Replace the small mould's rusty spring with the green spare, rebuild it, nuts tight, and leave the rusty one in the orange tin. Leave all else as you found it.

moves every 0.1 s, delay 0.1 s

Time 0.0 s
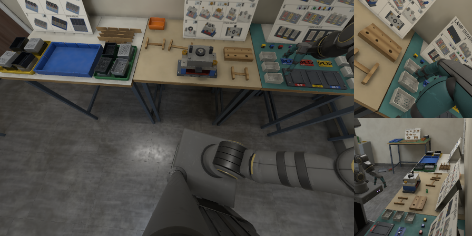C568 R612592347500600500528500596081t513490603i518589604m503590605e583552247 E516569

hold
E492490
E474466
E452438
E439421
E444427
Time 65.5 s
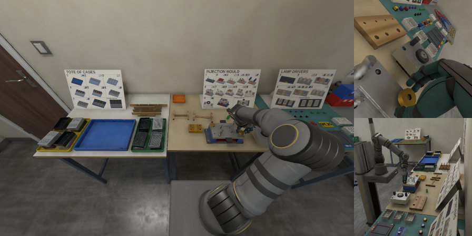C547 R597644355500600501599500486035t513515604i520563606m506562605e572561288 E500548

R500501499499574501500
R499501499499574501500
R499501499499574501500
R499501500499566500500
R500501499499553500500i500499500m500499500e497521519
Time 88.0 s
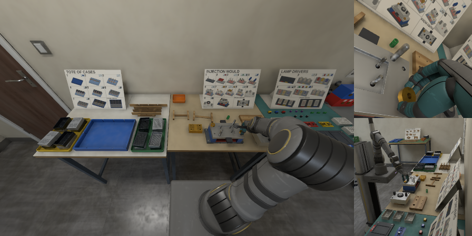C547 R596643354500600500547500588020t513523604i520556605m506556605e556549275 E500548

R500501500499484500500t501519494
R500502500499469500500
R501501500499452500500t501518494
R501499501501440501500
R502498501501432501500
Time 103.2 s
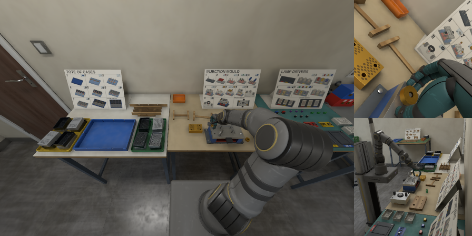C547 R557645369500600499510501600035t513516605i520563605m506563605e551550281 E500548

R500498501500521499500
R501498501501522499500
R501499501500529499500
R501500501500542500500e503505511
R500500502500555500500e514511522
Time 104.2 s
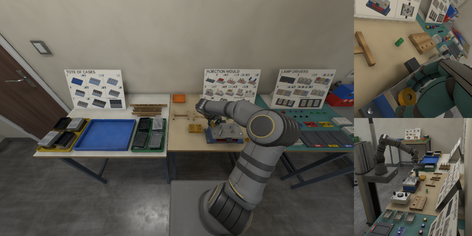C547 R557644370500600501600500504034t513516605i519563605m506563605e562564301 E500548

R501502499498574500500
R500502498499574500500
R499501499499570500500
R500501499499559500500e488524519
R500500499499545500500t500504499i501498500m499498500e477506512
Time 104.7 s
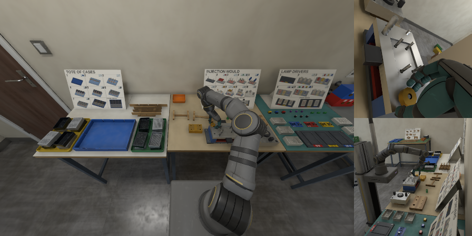C547 R557645369500600500551500414034t513516605i519563605m506563605e560582316 E500548

R500499500500526500500t500506499i501496500m499495500
R500498501501512500500t500506500i500496500
Ri500495500m500496500e495499501
Rt500503500i500496500m500496500
Rt500499500i500496500m500496500
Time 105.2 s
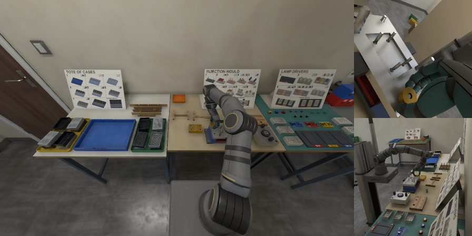C547 R557645369500600500529500404024t513521605i520557605m505558605e555581318 E500548

Rt501507498i499498499m500498499
Rt501514496i499496499m500495498
R500499500500498500500t502521494i499493498m500492497
R500499500500488500500t502519494m500492497e504497498
R500499499500474500500t502519494i499492498m500491497e511495494
R501499499500455500500m500490497e517488488
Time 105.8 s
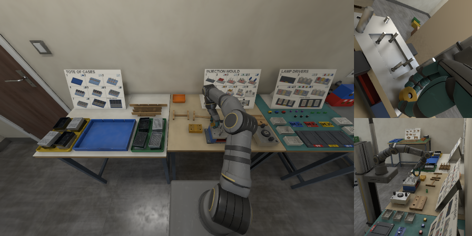C547 R557645369500600500541500409019t514524604i520556605m505556605e556580317 E500548

R501499499500439500500t500519494i499492498e520482481
R500499500500429500500m500492497
R500499500500426500500
R501499499500426500500
R501499499500426500500
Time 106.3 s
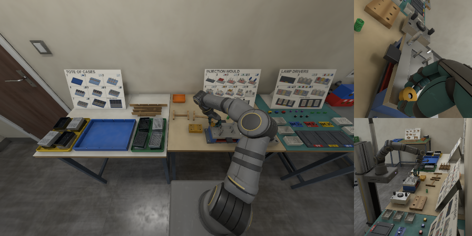C547 R557644369500600500599500486019t514524604i520555605m505556605e564569305 E500548

R501499499500426500500
R501499499500426500500e515471446
R501499499500426501500
R502500499500427501500
R502500499500431501500t499519494
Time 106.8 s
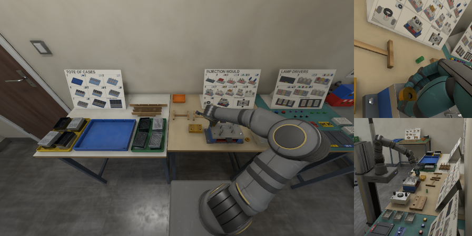C547 R556645369500600499556501583019t514524604i520555605m506556605e571558284 E500548

R502500499500436501500
R502499500501440501500
R502499501501441501500t498516494m499490496
R502499501501441501500
R502500501500436501500
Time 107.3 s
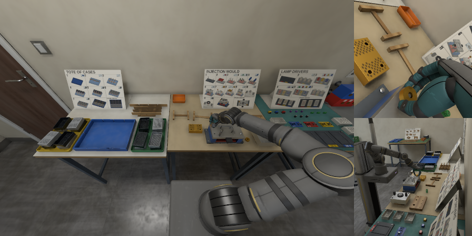C547 R556644369501600499466501594019t513525604i520556605m505557605e594578274 E500548

R502500501499431502500e521563525
R502500501499427502500e499532541
R501500501499425502500e481504552
R501500501500425502500e469493560
R501499501500426502500e461495564
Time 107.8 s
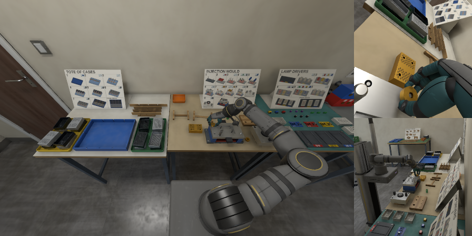C547 R557645369501600500401501515019t513525604i520556605m505557605e594592291 E500548

R500499502500426502500e453499563
R500499501499428501500e449503558
R499499501499438500500e452502545
R499499501499452500500
R499498500499472500500
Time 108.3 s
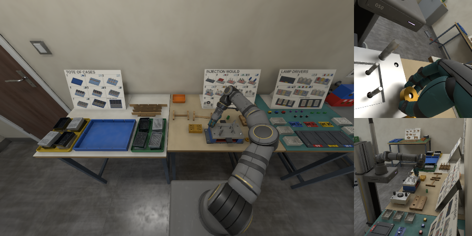C547 R557645369499600500434500425019t512525604i520555605m505557605e576592313 E500548

hold
hold
R499499500500499499500
hold
hold
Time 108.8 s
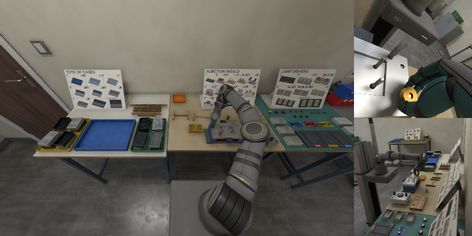C547 R557645369500600500443500418019t512525604i520555605m505557605e573593315 E500548

R500500500500512500500t500513496i499494498m500492497
R500500500500527500500t500505499i500498499m500497499e515492486
R500500499500547500500t500499500i500501500m500501500
R500500499500561500500t500499500i500501500m500501500
R500500500500570501500t500498500i500502500m500502500e534470448
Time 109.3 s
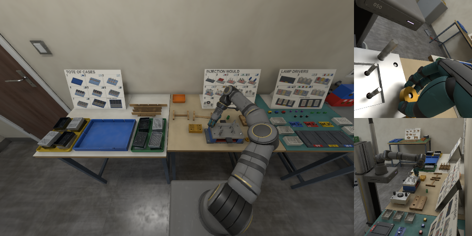C547 R557645369501600500412501452022t512523604i521557605m505559605e581588307 E500548

R500499500500574501500t500498500i500503500m500502500
R500499500500575501500t500494500i499505500m500505500
R500499499500574501500t501494500i499505500m500503500
R499500499500574501500e477445455
R499500499500573500500i500501500m501500500
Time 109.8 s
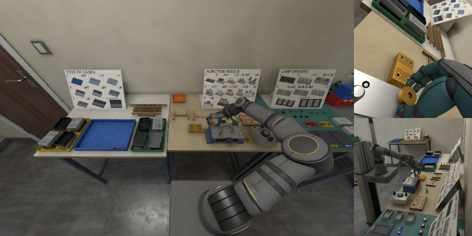C547 R556644369500600499418501558033t513517604i520563605m505563605e585570284 E500548

R500501499500570500500t500499500
R501502499500565499500
R501500500501554499500
R501498501502540499500
R501497501501529499500
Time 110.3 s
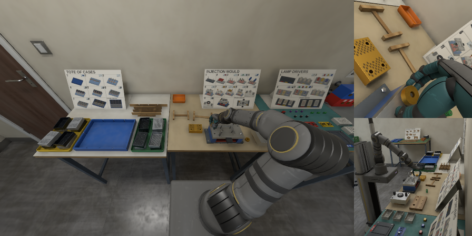C547 R557645368500600499496501600034t513516604i520562605m506562605e557551281 E500548

R501497501501523500500
R500498501500521500500
R500499501500521500500
R501499501500521499500
R501499501500529499500
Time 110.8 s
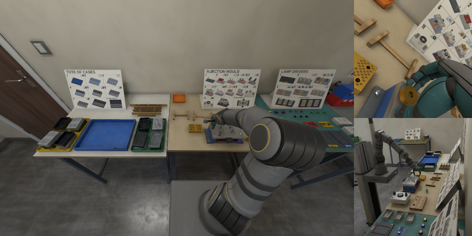C547 R557645369499600499528501596034t513516604i520562605m506563605e549549281 E500548

R501499501500542499500e503504511
R500499502501555499500e513511522
R501499503501565499500e526521534
R500498502501570499500e534533547
R500499501500573499500e538547555
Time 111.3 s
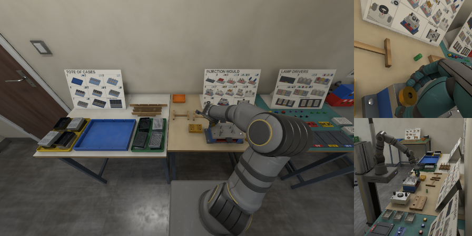C547 R557644369500600500589501547034t513516604i520562605m506563605e556555292 E500548

R500499500500574500500e532556556
R501501499499575500500
R501501499499575500500
R500501499498574500500
R499501499499571500500
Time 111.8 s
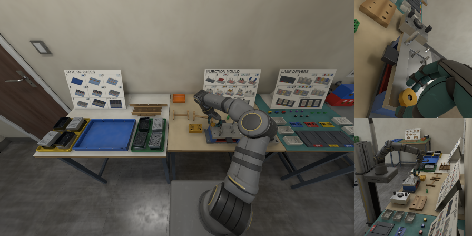C547 R557644369500600501580501440034t513516604i520562605m506563605e562576312 E500548

R500501498499559500500e490524520
R501501499499545500500t500503500i500498500m500498500e479507512
R501499500500526500500t500505500i500496500m500496500
Rm500496500e485495502
Rt500504500i500496500m500496500
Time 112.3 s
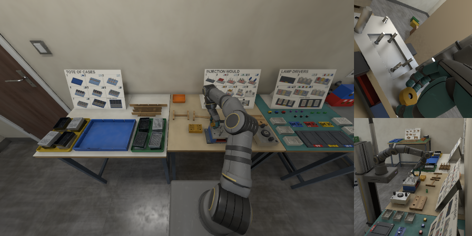C547 R557644369500600500529500404028t513519604i520559605m506559605e556581318 E500548

R500499500500500500500t500504500i500496500m500496500
Ri500496500m500496500
R500500500t500501500i499500500m500499500
Rt500507498i499498499m499497498
Rt501512497i499495499m499494498
Rt501513496i499494498m499493497
R500500500500498500500t501514496i499493498m500493498
R500500500500488500500t501514496i499492498m500493498e505498498
R500500499500474500500m500493498e511495494
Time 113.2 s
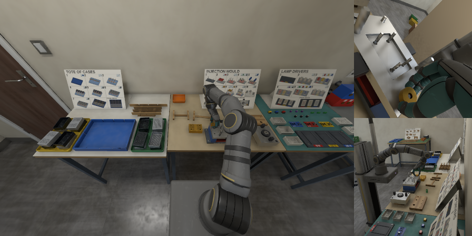C547 R557644369500600500530500405021t513523604i520556605m505557605e555580318 E500548

R501500500500455501500t501514496e516488488
R501499500500439501500t500515496m500493498e519481481
R500499500500430500500t500517495i499492498m500492498
R500499500501427500500t501519494i499491498m500492497
R500499500501427500500
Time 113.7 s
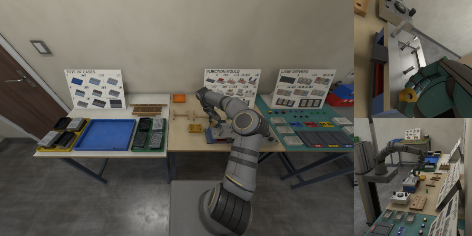C547 R557644369500600500589500454020t513523604i520556605m505556605e562572309 E500548

R500499499500426500500
R501500499500426500500
R501500499500426500500
R501500499500427500500
R501500499499428500500
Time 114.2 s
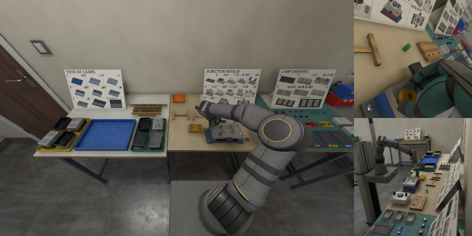C547 R557644369500600500580500561020t513523604i520555605m504555605e569559288 E500548

R501500499500432501500
R502500499500437501500
R502500500500440502500t499517494
R502500501500442501500
R502500501500441502500
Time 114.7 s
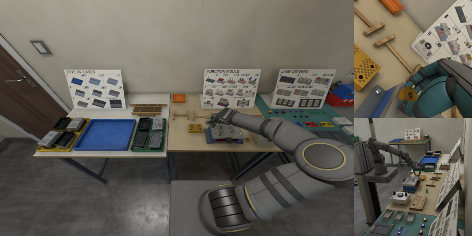C547 R556644369501600499492501600019t513525604i520556605m504557605e589571275 E500548

R502500501500436502500
R502501500499431502500e521562525
R502501500499427502500e499530541
R501501500499426502500e481502553
R501500501499426502500e469493560
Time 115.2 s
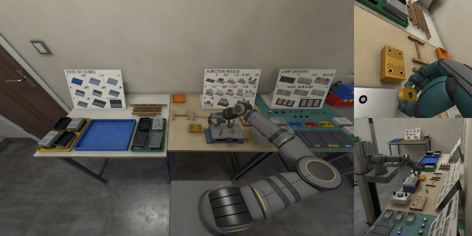C547 R557644369501600500412501547019t513525604i520557605m504557605e597593286 E500548

R501500501499426501500e461497564
R500500501499426501500t499515495i498489497m501490497e452499564
R500500501499428501500e447500559
R500499501499438500500
R500499501499452500500e462503531
